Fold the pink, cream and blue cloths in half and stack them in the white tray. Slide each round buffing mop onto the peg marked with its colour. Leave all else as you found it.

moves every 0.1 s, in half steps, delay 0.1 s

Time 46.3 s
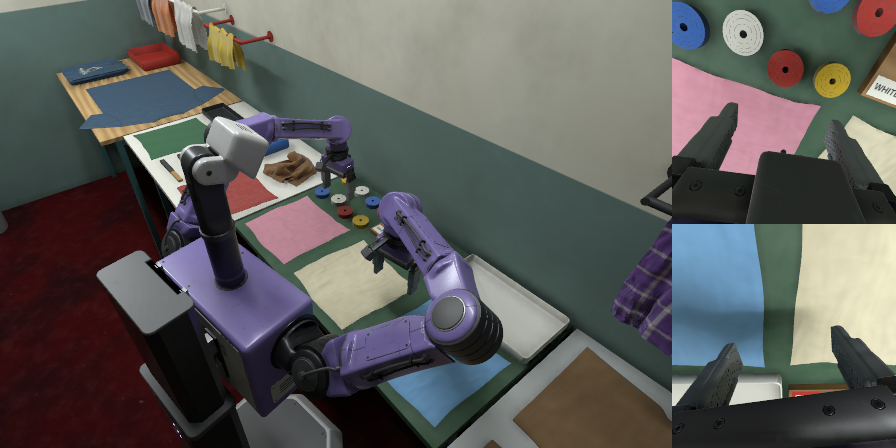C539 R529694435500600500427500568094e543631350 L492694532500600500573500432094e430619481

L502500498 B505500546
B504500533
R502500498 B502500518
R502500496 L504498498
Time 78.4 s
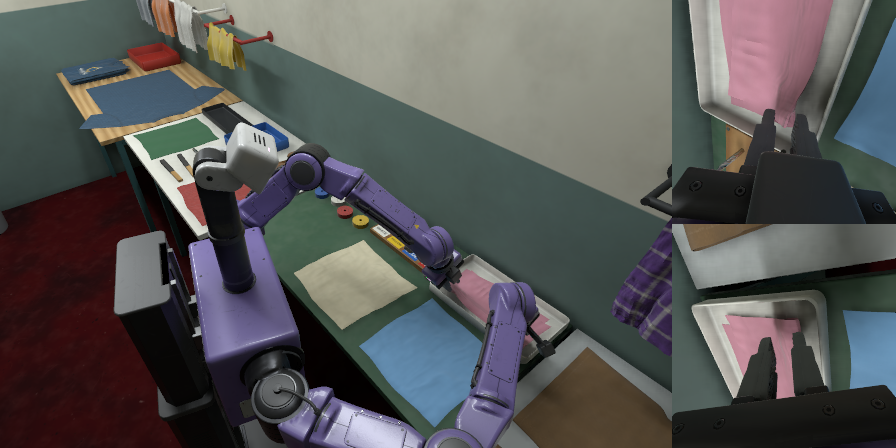C539 R600711403538588528429547448020e538671316 L570711445538588528429547448021e480625458

R458452485498502502504 L458452485498500502504
R442450482495504507500e490478485 L446450486495502507500
R426452482489508513510 L436452489491506513506
R412458484488510517500 L429458494488510517500
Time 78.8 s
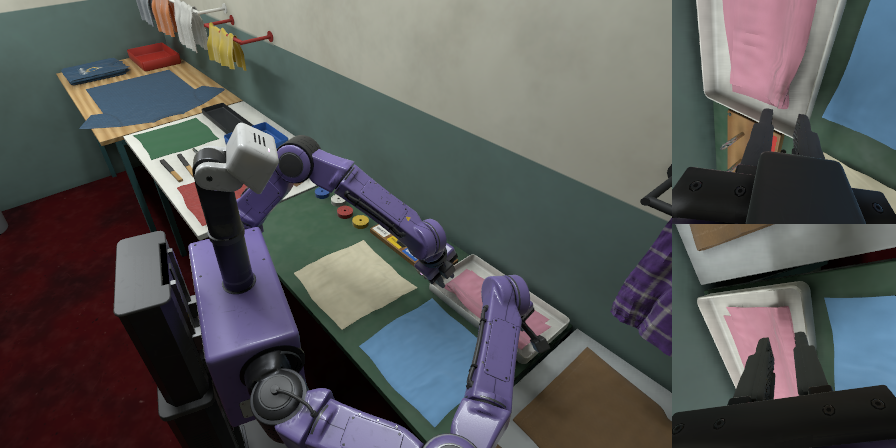C539 R594704400537589527427545448031e536668313 L563704443537589526428545448031e474620458

R402466487486514520506 L426466500488514519507
R396476490486514520500 L420476505486516522500
R395484494486516522507e494468503 L419484511488516521507
R393494500488516521500 L417492515488518521500
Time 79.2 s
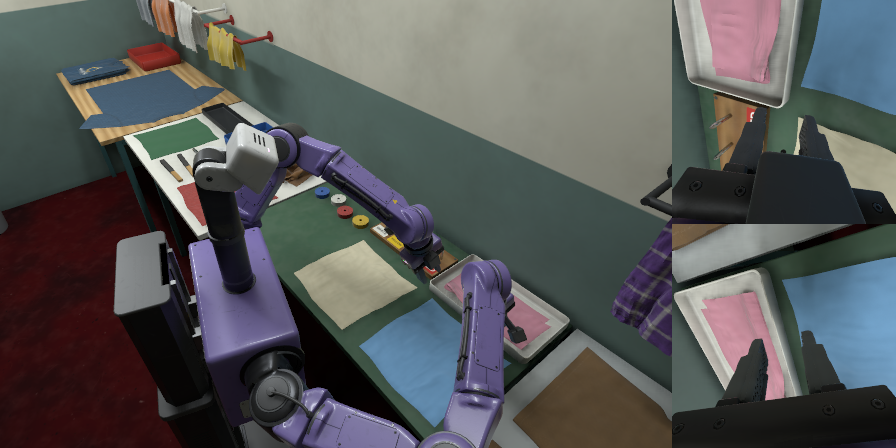C539 R581699399531593520421536450037e534663311 L553699443531593520421536450038e467616466

R392500506488518521507 L418500521488518521506e462496577
R390506510488516521500 L418506525488518521500
R391510514489516523504 L421512529489516523504
R393516518489516523500 L423516533489516523500
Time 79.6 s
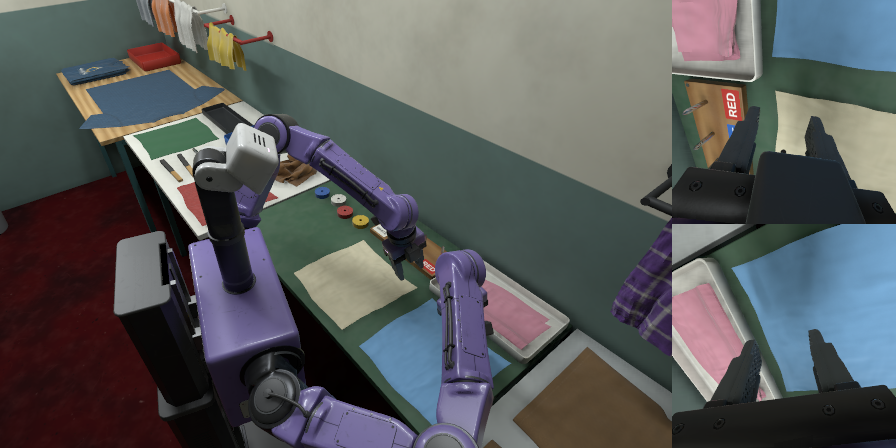C539 R563699399521597511413523456055e533658312 L540698446521597510413523457055e461614477

R396520522489518523500e508476531 L423520535491516523500
R396522526491518523500 L426522537491516523500
R398524528491516523500 L428524538492516521500
R406524527492516521500 L434524538492516521500
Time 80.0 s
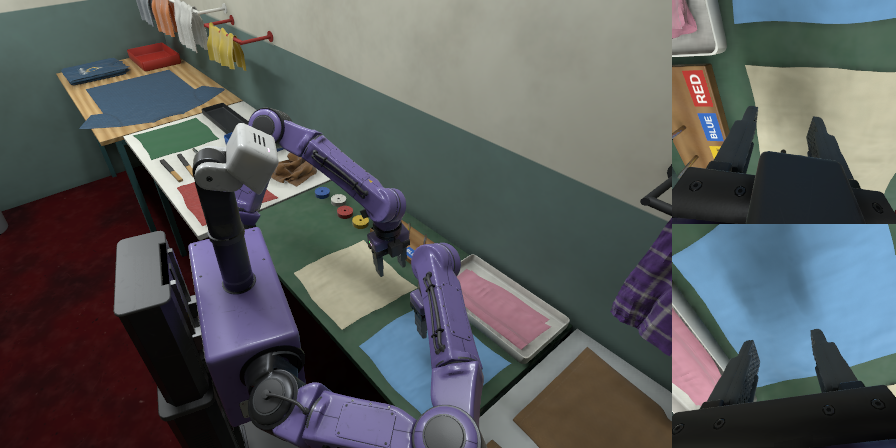C539 R547701402510599504407511464055e534654316 L528701451510599504408510463055e456615487

R414524526494514519500 L440524535494514519500
R426522524495512513500 L447522532496512515500
R436518523497510508500 L455520527499510508500
R448516520498508504500 L464516522500510504500
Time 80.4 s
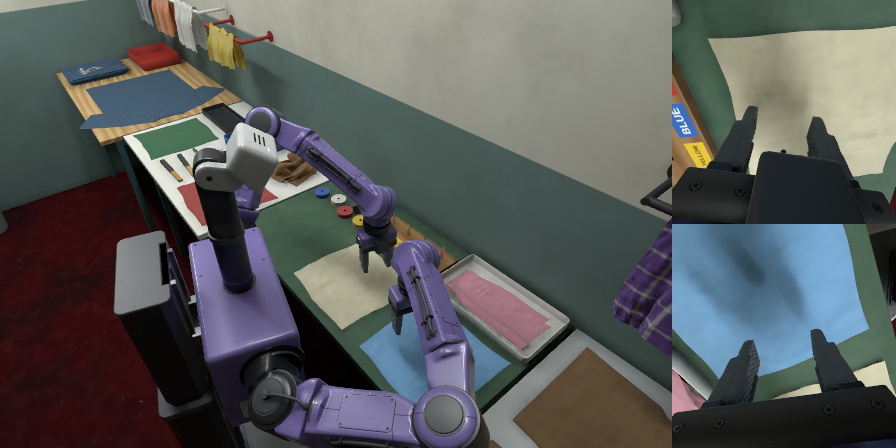C539 R535705406501600500405501470055e535651321 L519705457501600500405501470055e452618495

R457512515500508502500 L470512520
R471510511e503500512 L479508514500506500500
R481506506e503504508 L487506510
L493504505
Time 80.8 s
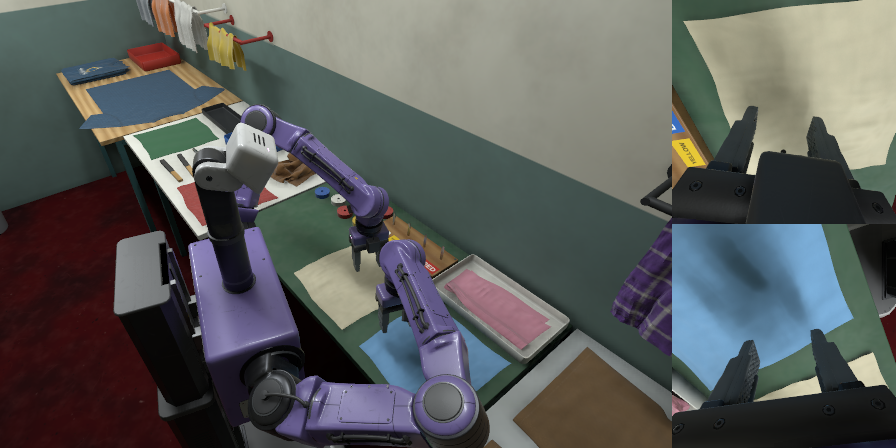C539 R528707409500600500403500474055e535649325 L515707460500600500403500474055e449619499

R494502503
hold
hold
hold
hold
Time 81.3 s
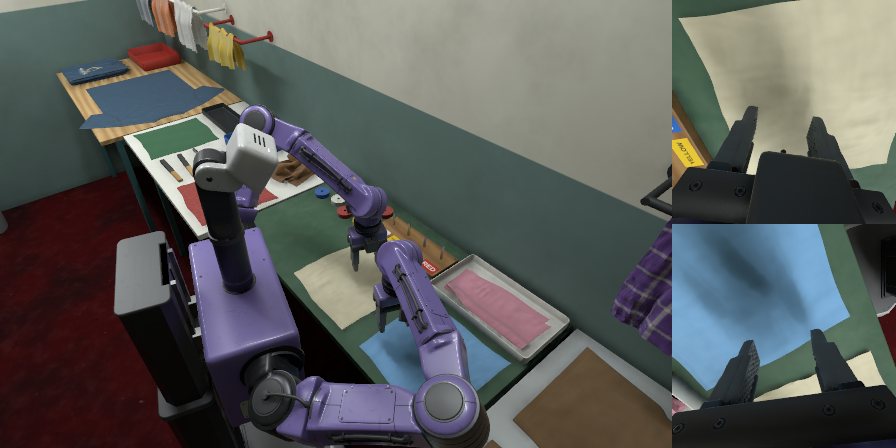C539 R527707409500600500403500474055e536650326 L514707460500600500403500475055e448619499

B500500504
B500500517
B500500535
L498500502 B500500553
R498500504 B500500565
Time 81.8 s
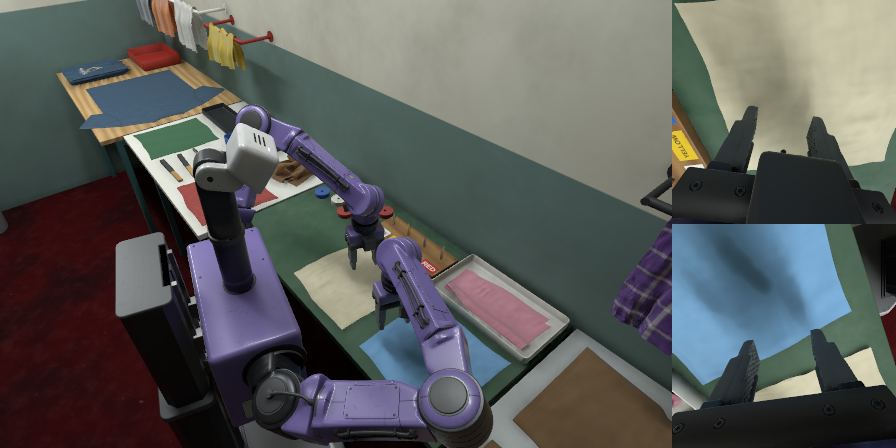C539 R527707413500600500405500470055e539650330 L511707463500600500404500470055e443619500

B500500570
L498500502 B500500567
B500500558
B500500545
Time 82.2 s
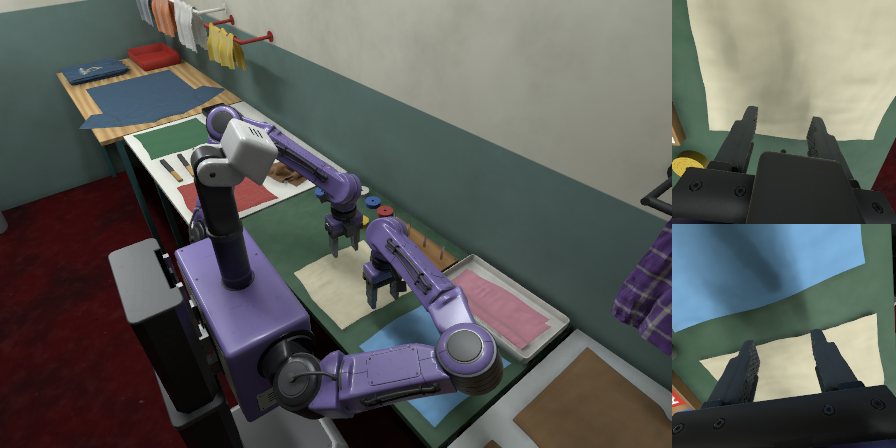C539 R522707428500600500411500455055e549650351 L499707475500600500411500455055e424619500

B500500527
R502500498 L502500498
hold
hold
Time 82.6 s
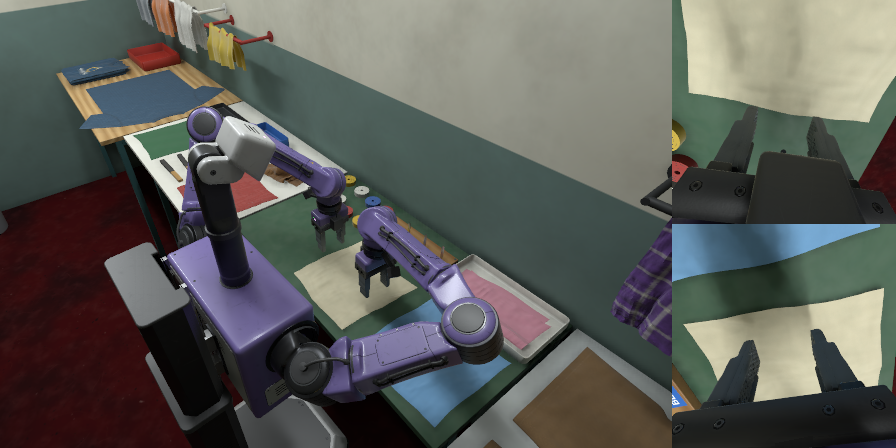C539 R518707438500600500416500445055e553650362 L489707483500600500416500445055e414619499

L502498498
hold
hold
L500500500
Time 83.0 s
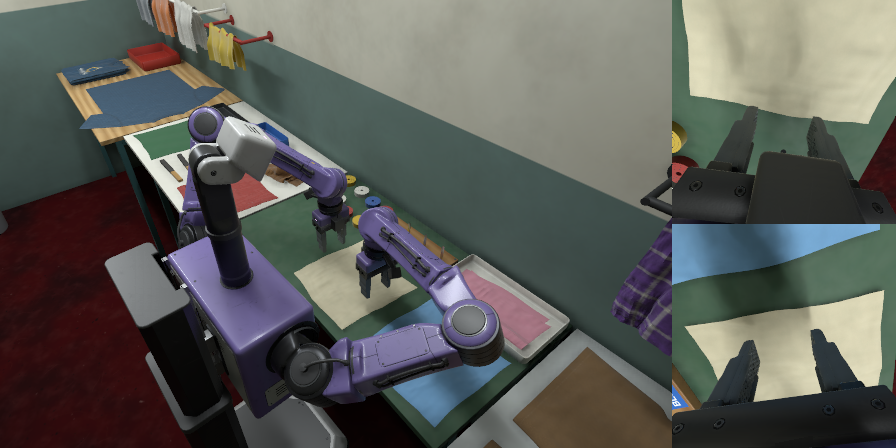C539 R518707438500600500416500446055e552650361 L490707482500600500416500446055e415619499

hold
hold
R498504500500500500497 L498504498
R498508498500500500493 L498508496500500500494
R497518494 L495518493
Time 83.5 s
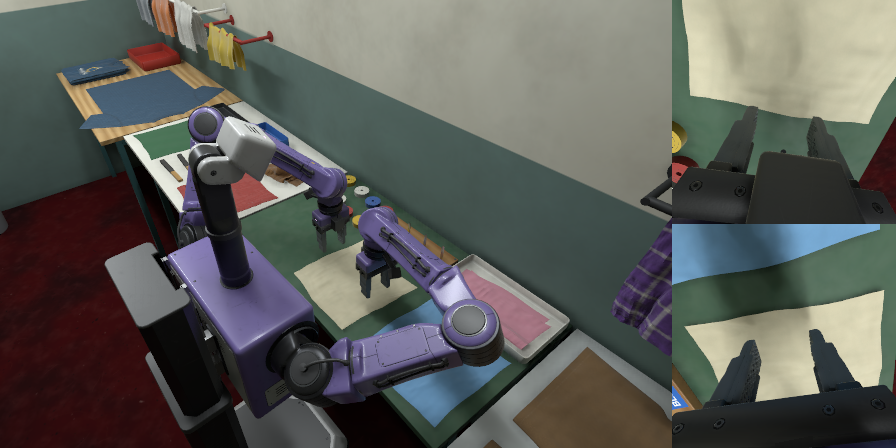C539 R518708438500600500416500446048e552650361 L490707482500600500416500446055e415619499

R495526493 L493526491500498500493
R495534493500498500500 L491534491
R495536493 L491538491
R495536494 L493538493500498500500
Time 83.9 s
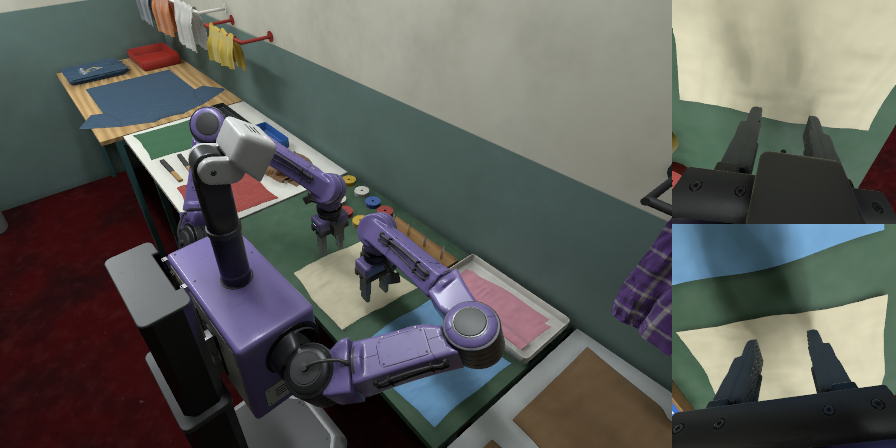C539 R518711437500600500416500445048e553651361 L489711481500600500416500445046e416619499

R498534496500498500497 L495534493
R498532496 L495532494
R498530498 L498528496
R498526498e506518501 L498524498
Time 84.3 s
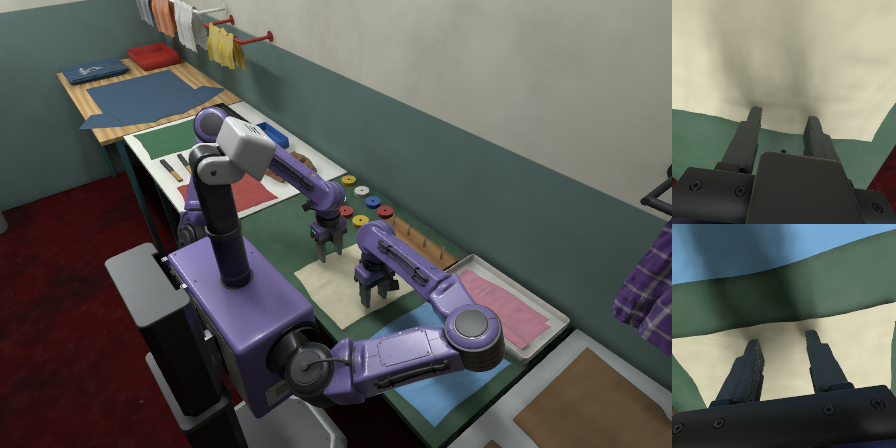C539 R517717436500600500417500444045e554654361 L488717480500600500417500445046e418620499

R498522500e505518506 L500520498
R498518500 L500518498
R500514500 L500514498
R500510500 L500510500
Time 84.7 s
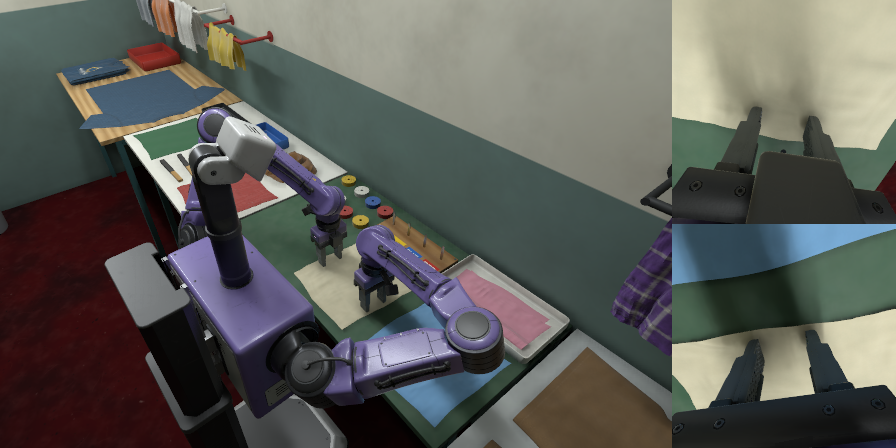C539 R517720436500600500417500444045e555656362 L488720479500600500417500444046e420620499

R500506500 L500506500
hold
hold
R500504500500500500496 L500504500500500500495
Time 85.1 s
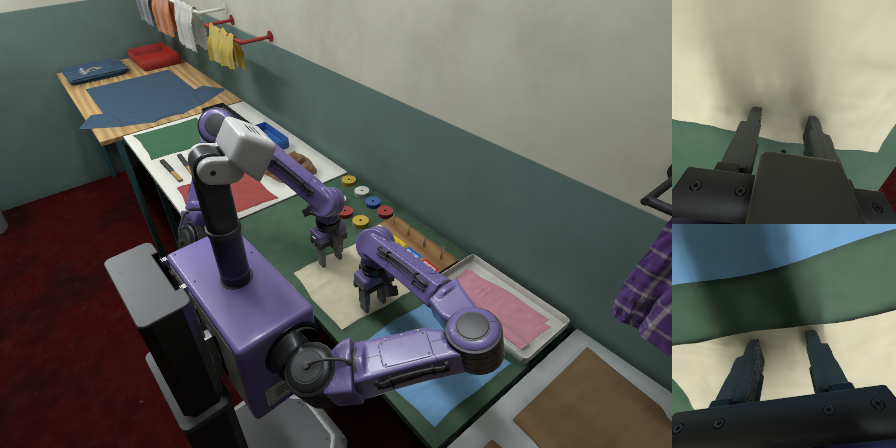C539 R517721436500600500417500444045e555657362 L488721479500600500417500444046e420620499

hold
hold
hold
R500504500500500500495 L500504500498500500495
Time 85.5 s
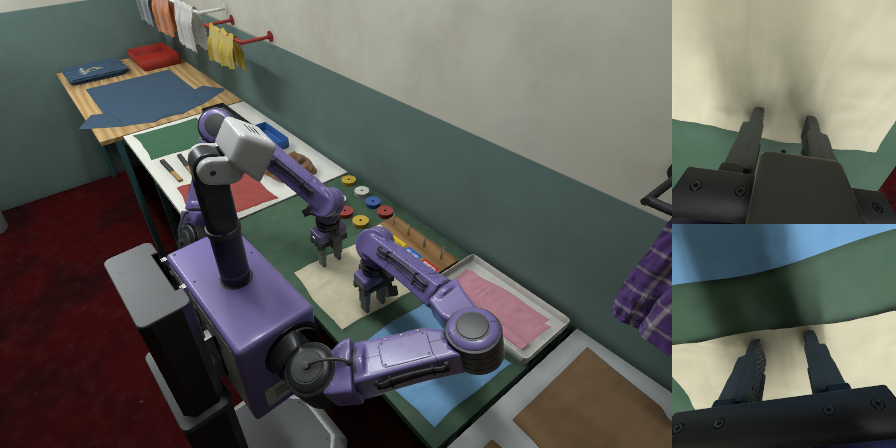C539 R517721436500600500417500444042e555657362 L488721479500600500417500444042e420620499

hold
R502504500500500500496 L500504500500500500495
L500504500500500500500
R502504500500500500494 L500504500500500500495
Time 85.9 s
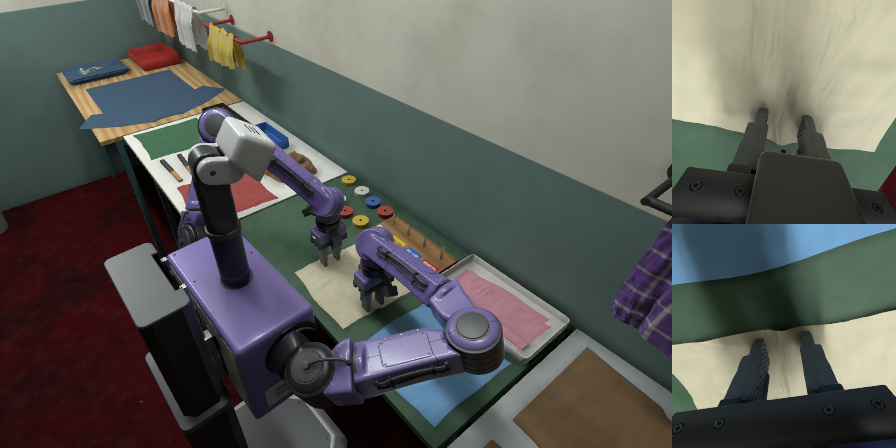C539 R517721436500600500417500444035e555657362 L488721479500600500417500445034e420620500

hold
R502504500500500500496 L500504500500500500496
hold
R502504500500500500495 L500504500500500500495
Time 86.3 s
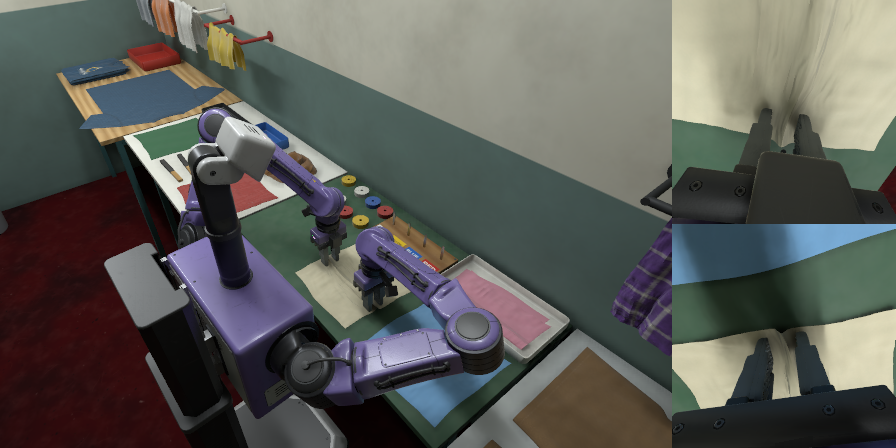C539 R517721436500600500417500444026e555657362 L488721479500600500417500444026e420620499

hold
R500504502500500500495 L502504502498500500495
hold
R500504502500500500494 L500504502500500500494
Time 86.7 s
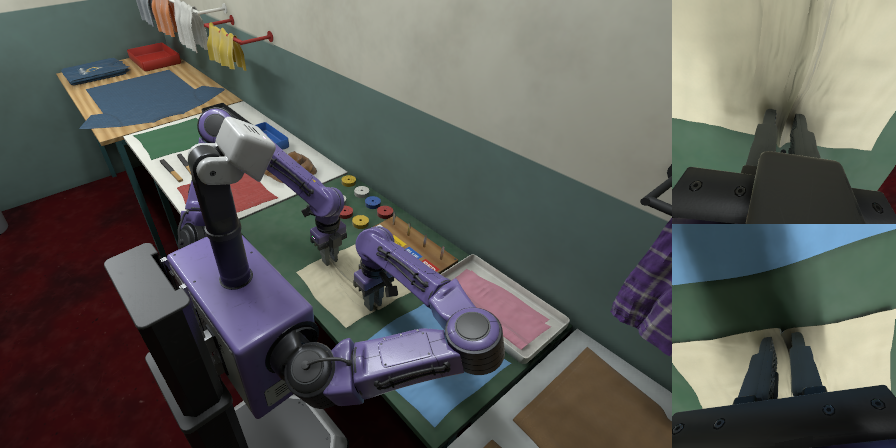C539 R517721436500600500417500444018e555657362 L488721479500600500417500445018e420620499

L500504500500500500500
R502504500500500500495 L500504500500500500495
hold
L500504500500500500495
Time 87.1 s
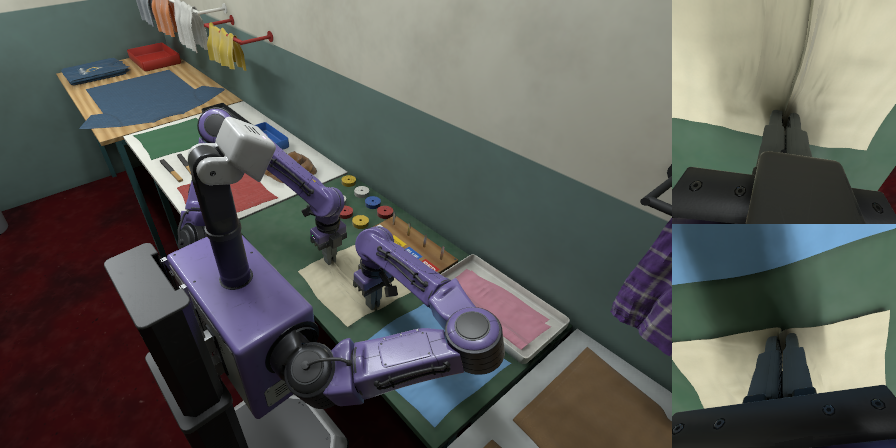C539 R517721436500600500417500444007e555656362 L488721479500600500417500445006e420620499

hold
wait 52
R502502502 L500502500
R502498502 L500498500
R502492502 L500492500
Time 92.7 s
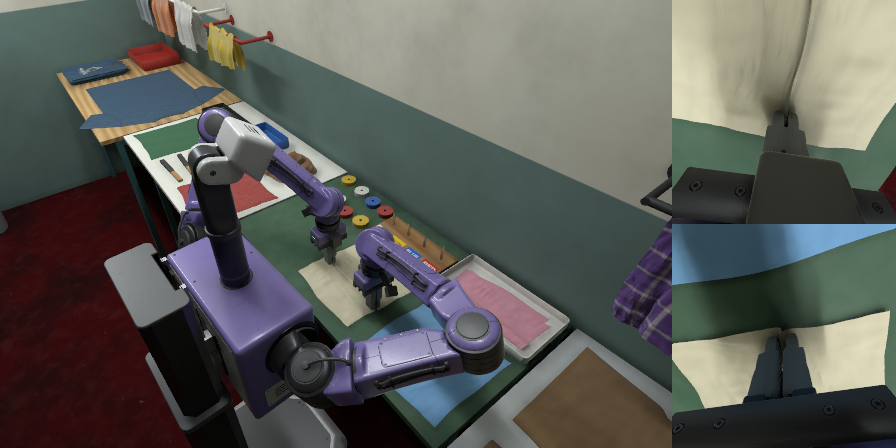C539 R517721436500600500417500444007e555656362 L488721479500600500417501445002e420620499

R502482500500500500495 L500482500
R500472500 L500472500
R500462500 L500462500
R500454500 L500454500
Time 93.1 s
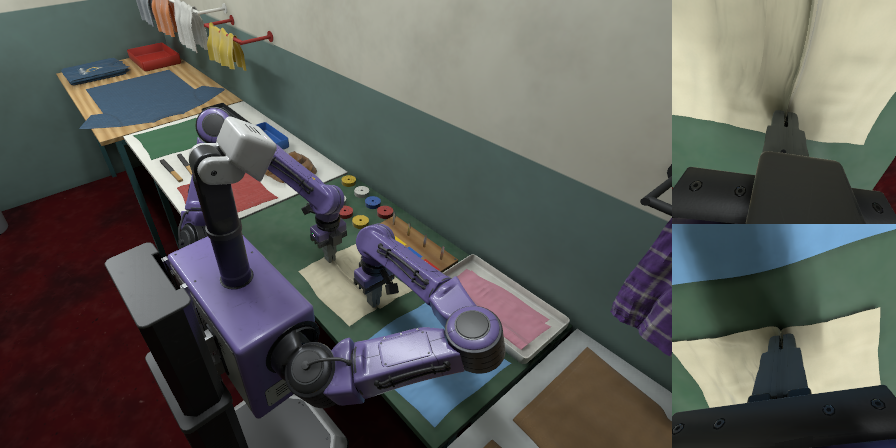C539 R517718436500600500417500444002e554655361 L488718479500600500417500445002e419620499

R500446500e491476495 L500446500
R500442500e491474495 L500442500
R500438500e489474495 L500438500e473494497
R500438500e489470495 L500438500e474496499
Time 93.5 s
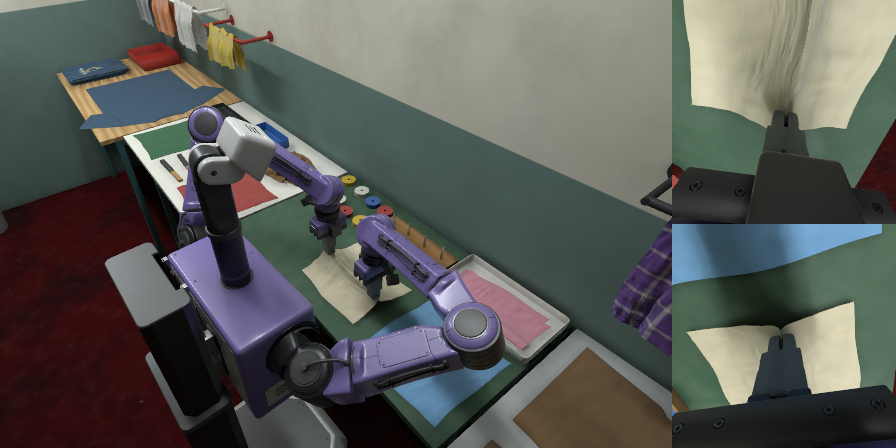C539 R517710436500600500417500444002e553652360 L488710479500600500417500444002e415618498

R500436500e487470495 L500438500e474502505
R498436500e487470495 L500438500e477508513
R498436500 L500436500e480514518
R500438500 L500438500e482516522
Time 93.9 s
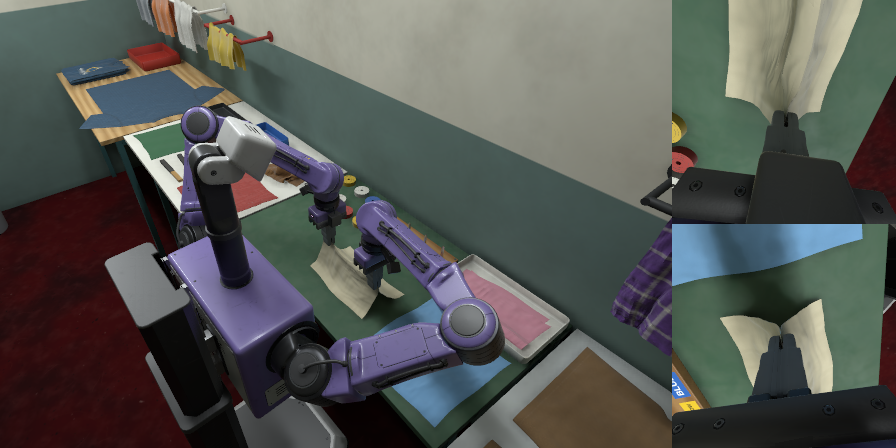C539 R517702436500600500417500444002e551647359 L488702479500600500417500445002e411618498

R500438500 L500438502e486518522
R500438500 L500438502e488516519
R500438498 L500440500e491510511
R500442498 L500444500e493508509
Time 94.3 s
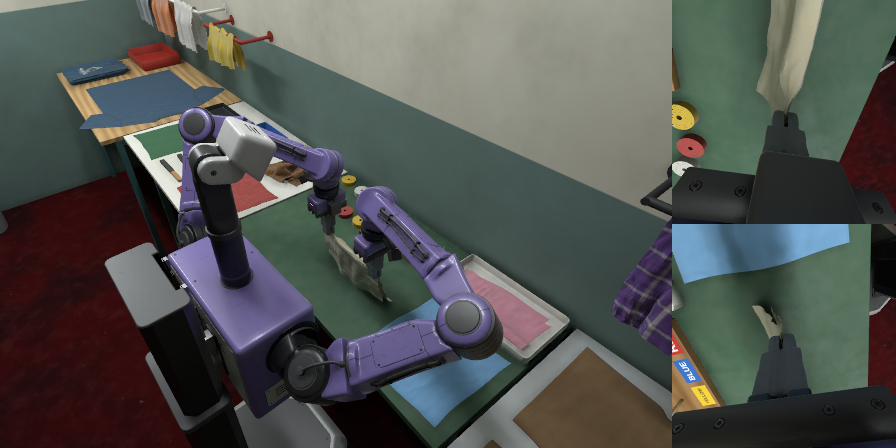C539 R517692436500600500417500444002e549643359 L488692479500600500417500445002e409621501

R500448500 L500450500e497508510
R500458500 L500458500e497506508
R500468500 L500466500
R500478500 L500476500
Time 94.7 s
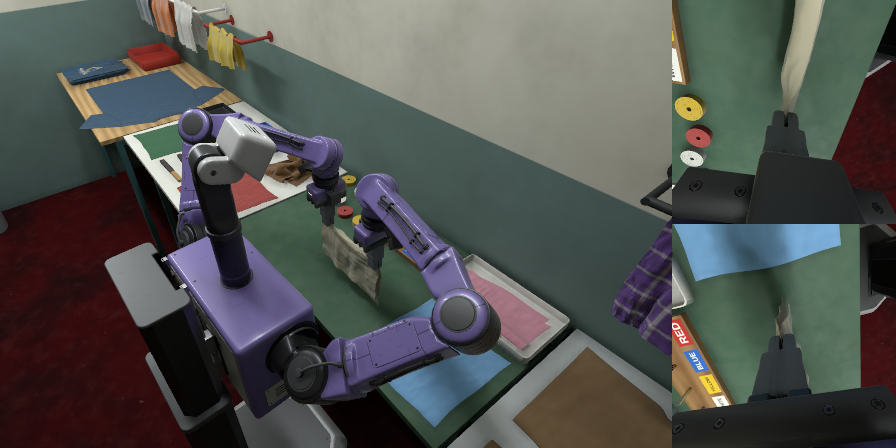C539 R517684436500600500417500444002e547639358 L488684479500600500417500445002e408622503

R500484500 L500484500
R500490500
hold
hold
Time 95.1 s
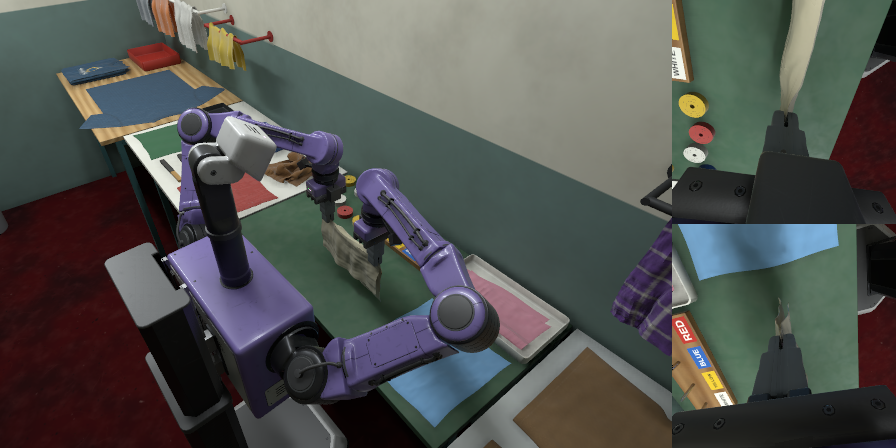C539 R517681436500600500417500444002e546637358 L488681479500600500417500445002e407621503

hold
hold
hold
hold
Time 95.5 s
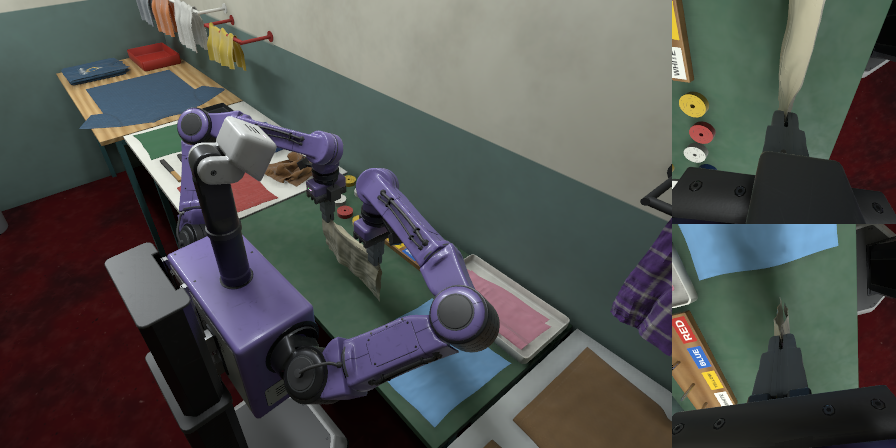C539 R517680436500600500417500444002e546637358 L488681479500600500417500445002e407621503

hold
hold
hold
hold
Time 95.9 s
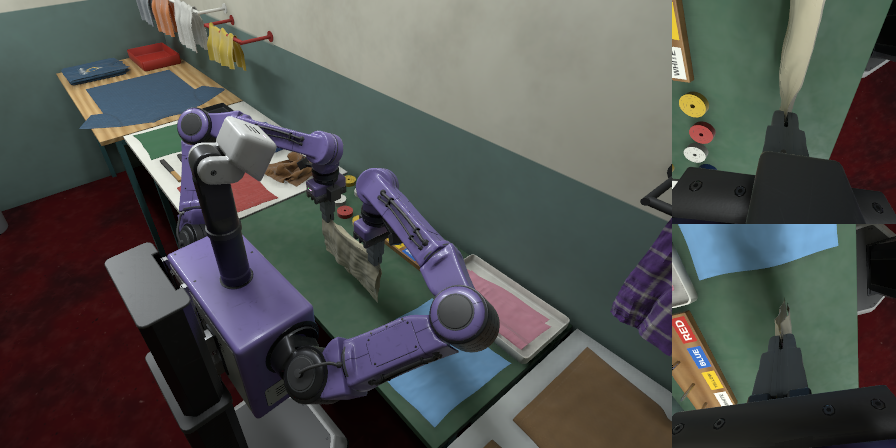C539 R517680436500600500417500444002e546637358 L488681479500600500417500445002e407621503

hold
hold
B500500495
B500500481
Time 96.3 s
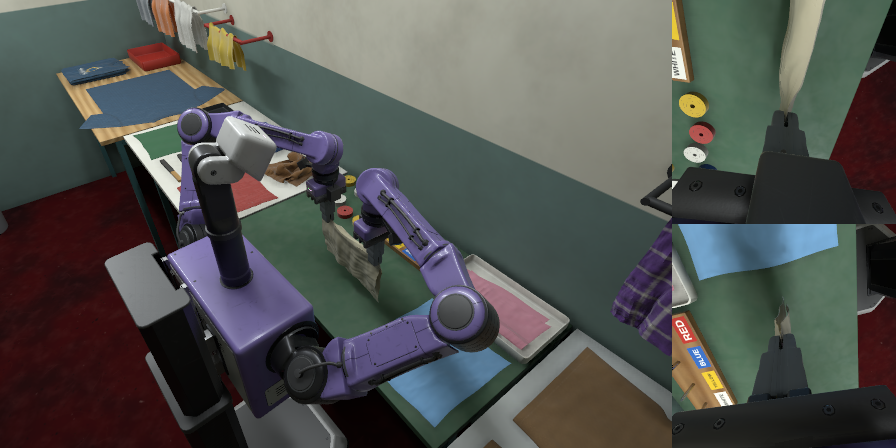C539 R517680436500600500417500444002e546637358 L488681479500600500417500445002e407621503

R500500498 B500500462
L502498498 B500500444
L504498496 B500500434
R502500496 B500500430
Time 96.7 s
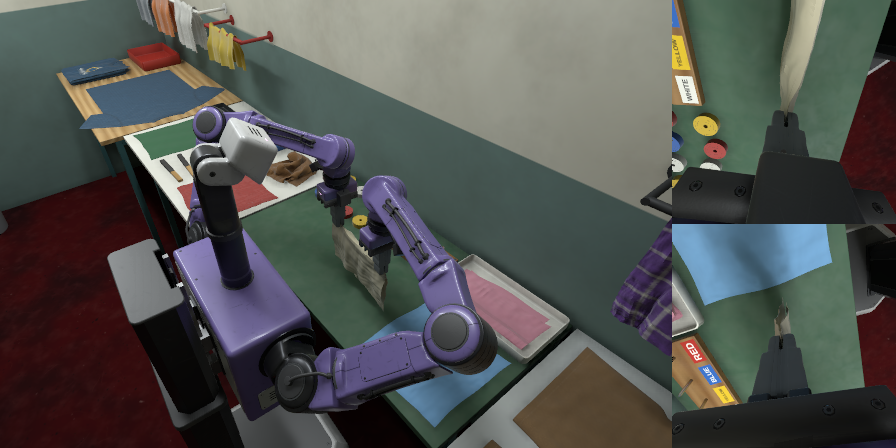C539 R521681426500600500411500454002e542637348 L497681473500600500411500454002e417621504

B500500433
B500500442
B500500456
B500500475
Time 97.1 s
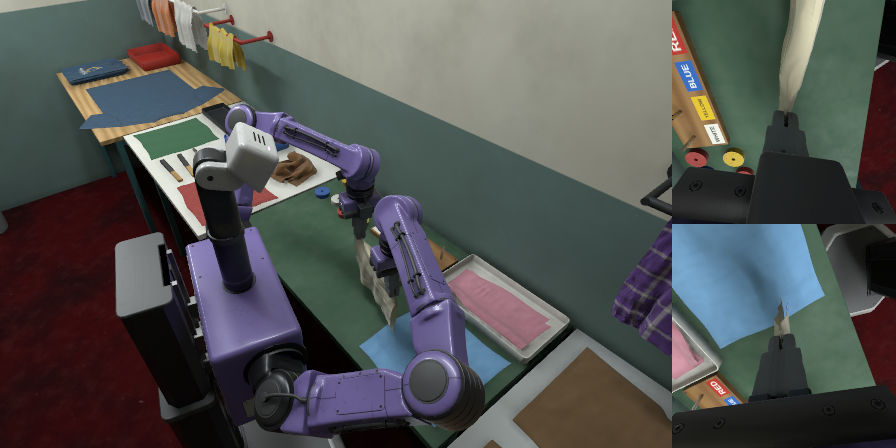C539 R525681411500600500405500469002e532637328 L509680461500600500405500469002e438621505

R498500504 L498500502
L496500504
hold
hold
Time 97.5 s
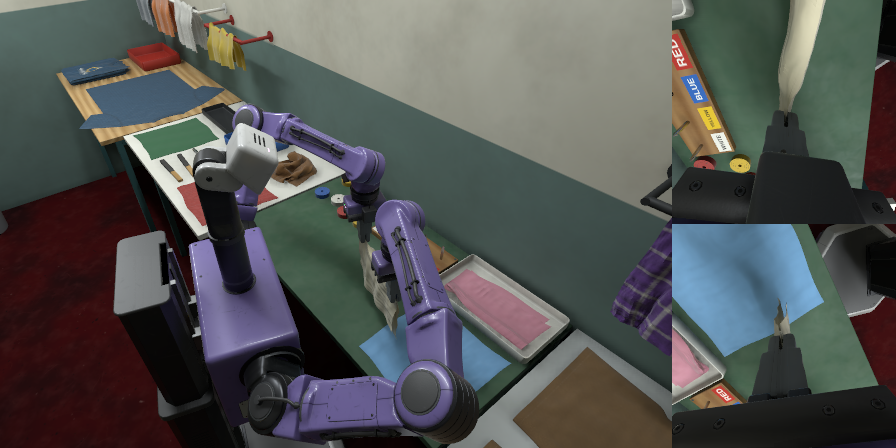C539 R525681408500600500404500473002e528637324 L511680458500600500404500473002e442621505

L500500500
hold
hold
hold
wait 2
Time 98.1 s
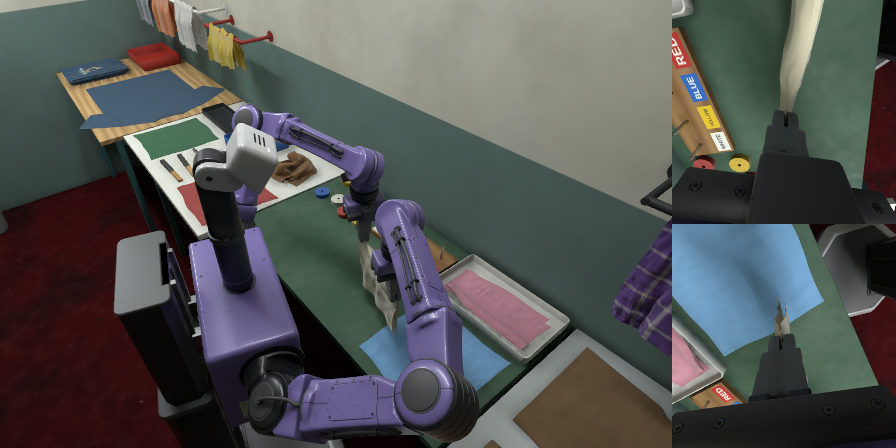C539 R525681408500600500404500473002e529637325 L511680458500600500404500473002e442621505

R504498498 L502500498
R510498497500498500500 L507498495500498500500
R521496494 L515498492500496500500
R533496490500496500500 L525496487500494500500
R549494486500494500500 L536494484500494500500
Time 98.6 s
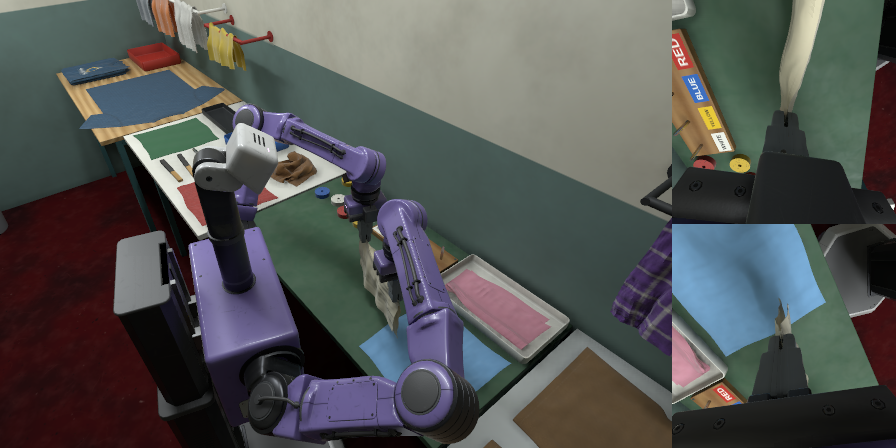C539 R527680407500600500404500472002e529637324 L513680457500600500404500472002e443621504

R563492485500492498500 L548492480500492500500
R579492483501488494500 L562490477502490496500
R594490481503488490500e511526489 L571490474503488492500
R609488482504486485500e515530490 L583488472504486485500
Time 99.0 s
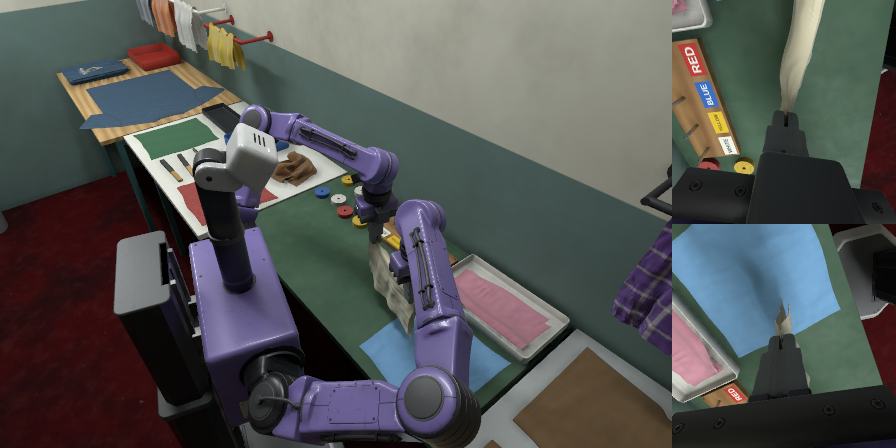C539 R536679405501600500405501468002e529639323 L520679454500600501405501468002e448619500

R619488484506484483500e517534494 L592488473506484483500
R627486488506484481500e518534498 L600486477506484481500
R630488493508482481500 L602488480508482481500
R633488497508482481500 L605488486508482481500
